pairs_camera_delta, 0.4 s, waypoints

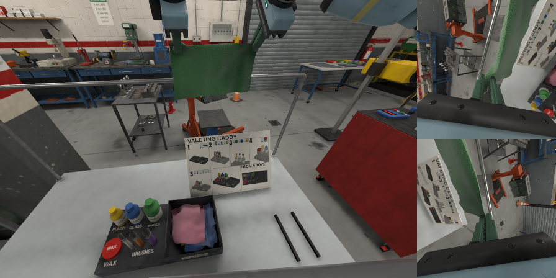R 139 -282 417, -13 19 97, -16 -97 17, 3. L -86 -256 378, -14 19 97, 16 97 -17, 12. Base. Camera 1455, 0 -79 -62

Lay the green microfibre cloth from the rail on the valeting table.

R: position x=-1 y=+0 z=+0 grip=+1 | L: position x=-1 y=+0 z=+0 grip=-3 | base forward=-19 left=+68 turn_left=+0.8
